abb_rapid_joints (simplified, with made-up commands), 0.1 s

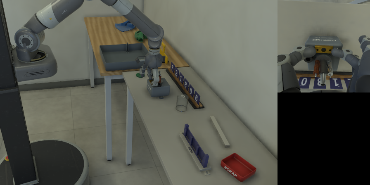R joints 23 45 6 86 -21 58 -110, 651 -201 75, 0 0 -100, 18 98 0, 37, tips 0 -31 158, 30 97 176, 0 29 160, -30 95 176. Torso joints 745. Base. Camera -16 -1429 829, 37 78 -51, 91 -41 4
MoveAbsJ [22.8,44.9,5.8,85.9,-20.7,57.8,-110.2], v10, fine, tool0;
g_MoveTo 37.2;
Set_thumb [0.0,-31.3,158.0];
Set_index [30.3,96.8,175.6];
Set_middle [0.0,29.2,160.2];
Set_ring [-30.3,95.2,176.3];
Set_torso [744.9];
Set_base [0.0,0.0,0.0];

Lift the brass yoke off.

MoveAbsJ [22.8,44.6,5.8,85.9,-20.8,58.1,-110.3], v20, fine, tool0;
g_MoveTo 40.7;
Set_thumb [0.0,-34.3,157.9];
Set_index [30.3,98.5,175.5];
Set_middle [0.0,31.2,160.2];
Set_ring [-30.3,95.0,176.4];
